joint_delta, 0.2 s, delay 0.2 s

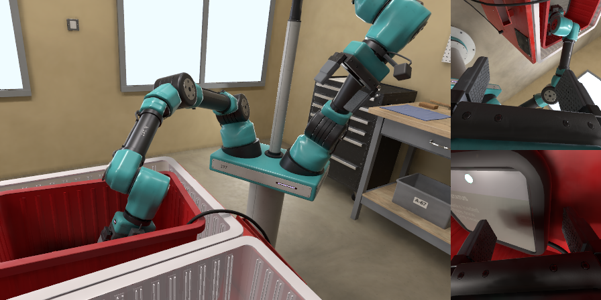R joints -7 68 54 133 -48 -23, 839 -96 56, 38 -20 -90, -74 53 -42, 94. L joints -6 7 91 8 62 -144, 558 292 486, 33 -47 -82, 48 -66 57, 94. Camera 1297 385 618, -83 -40 -38, -46 88 8

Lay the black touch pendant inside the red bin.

R498500502503496500500
